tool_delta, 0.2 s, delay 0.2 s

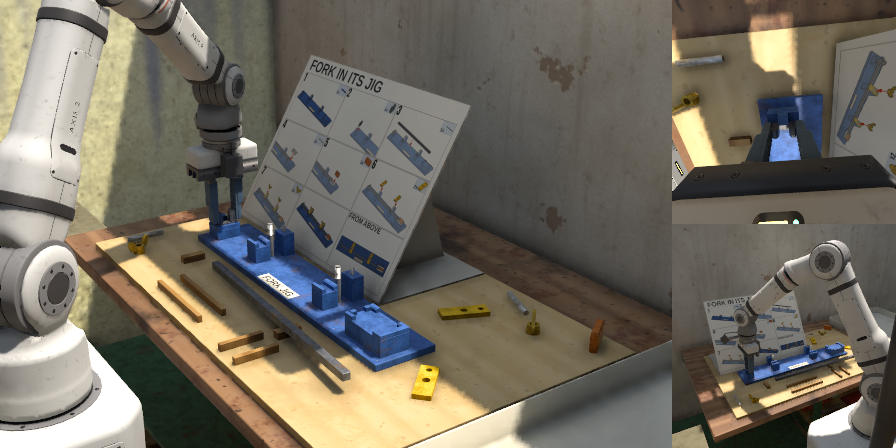R -191 568 1481, 0 100 0, 84 0 55, 31. Base. Camera 632, 0 37 93, 100 0 0

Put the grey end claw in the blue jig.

R500500501500500500513 B500500500
